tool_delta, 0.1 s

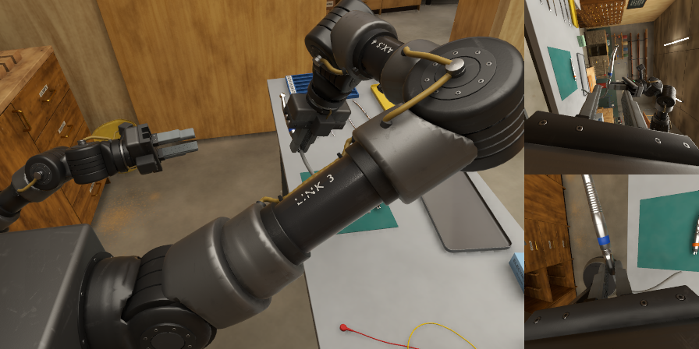R 40 467 625, -33 92 19, 92 28 27, 13. L -187 452 647, 97 0 25, 8 -95 -32, 36. Camera 1542, -5 65 76, 100 8 0

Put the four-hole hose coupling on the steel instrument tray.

R480563483492494504487 L501500498500500500500
